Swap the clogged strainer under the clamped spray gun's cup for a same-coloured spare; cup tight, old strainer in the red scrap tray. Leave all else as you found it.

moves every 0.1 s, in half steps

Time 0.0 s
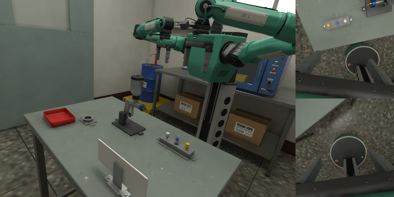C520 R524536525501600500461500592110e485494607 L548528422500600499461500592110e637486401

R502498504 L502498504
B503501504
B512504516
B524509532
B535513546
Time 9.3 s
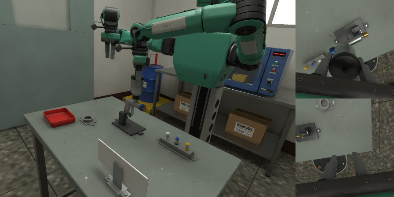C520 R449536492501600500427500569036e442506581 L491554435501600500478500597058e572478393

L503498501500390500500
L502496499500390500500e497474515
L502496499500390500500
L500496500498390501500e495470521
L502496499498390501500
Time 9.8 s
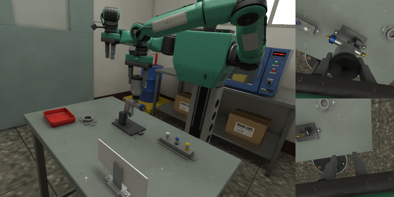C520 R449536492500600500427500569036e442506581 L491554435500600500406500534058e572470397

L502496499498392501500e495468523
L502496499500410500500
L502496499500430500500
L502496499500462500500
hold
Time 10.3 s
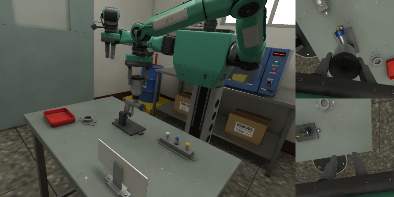C520 R449536492501600500427500569036e442506581 L491554435500600501404500473058e572464401

hold
L502496499500520500511
L502496499500544500500e494512497
L503496501500574500500
L505498502500596500500
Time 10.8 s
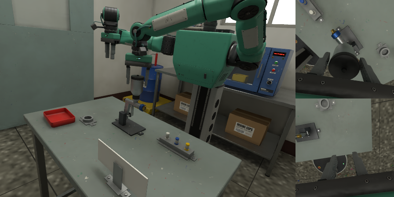C520 R449536492501600500427500569036e442506581 L491554435500600500401500512069e572466400

L504500500500606500500e497538479
L504500498500610500500
L503498501500610500500e497532486
L503498501500610500500
L503498501500608500500e496530489
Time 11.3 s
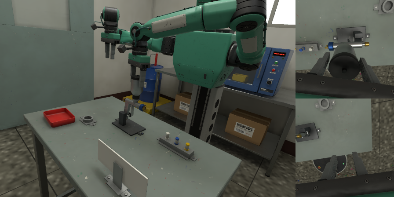C520 R449536492501600500427500569036e442506581 L491554435500600500456500590069e572475395

L504498500500608500500
L504498500501608502500e496530489
L503500501501608502500
L503500501500610500500e494524494
L503500501500610500500
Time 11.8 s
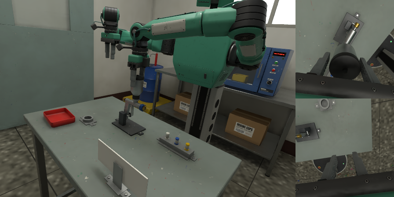C520 R449536492501600500427500569036e442505581 L491554434500600500551500586069e572482392

L503498501500610500500e495522496
L504498498500608500500
L503498501500608500500e499522494
L503498501500608500500
L503498501501608502500e496516497
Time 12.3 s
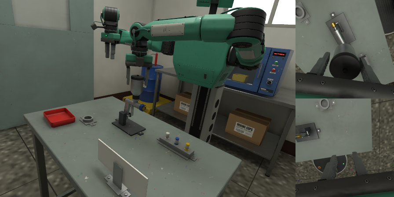C520 R449536492501600500427500569036e442505581 L491554435500600500600500506069e572487390

L504500500501610502500
L504498500500610500500
L504498500500610500500e496520497
L503500501500610500500
L502498499501606502500e496512500
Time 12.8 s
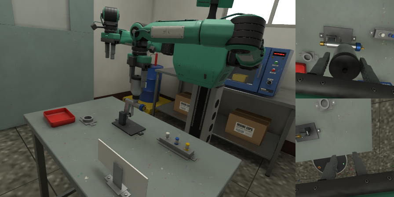C520 R449536492501600500427500569036e442506581 L491554435500600499559499419069e572492389

L503498501503586501500
L504498500500560500500
L503500501500530500500
L503498501
hold
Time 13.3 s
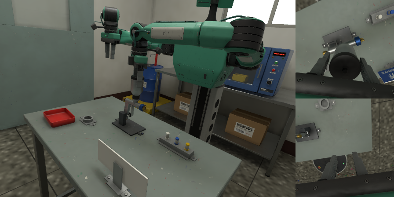C520 R449536492501600500427500569036e442506581 L491554435500600500526500403069e572494388

L504498500500500500500
L503498501
hold
L502498499500496500480
L504498498500476500500
L504498500498450501500
L503498501498422501500e501488502
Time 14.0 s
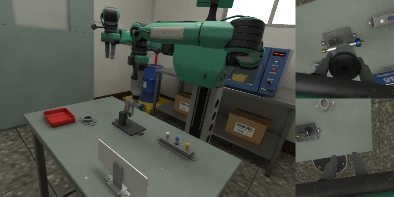C520 R449536492501600500427500569036e442506581 L491554434500600500542500409058e572494388

L503498501500400500500
L503498501500392500500e497482506
L503498501499390498500
L503498501497388499500
L503498501497388499500e498480508
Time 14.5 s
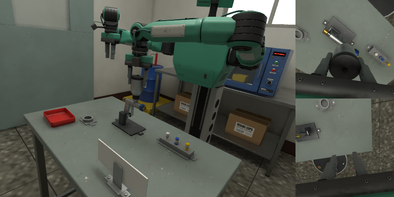C520 R449536492500600500427500568036e442505581 L491554434500600500598500482058e572489389

L503498501499390498500
L503498501499392498500
L503498501499390498500e496482509
L501498502502388499500
L501498502502390499500e497478511
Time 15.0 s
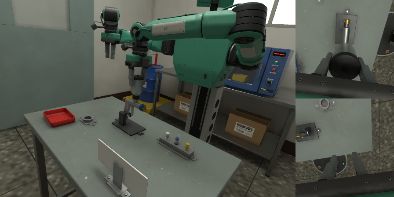C520 R449536492500600500427500569036e442506581 L491554434500600499568500573058e572484391

L501498502500390500500
L501498502499390498500
L501496502500390500500e497480511
L500496500500390500500
L500496500500390500500e496474514
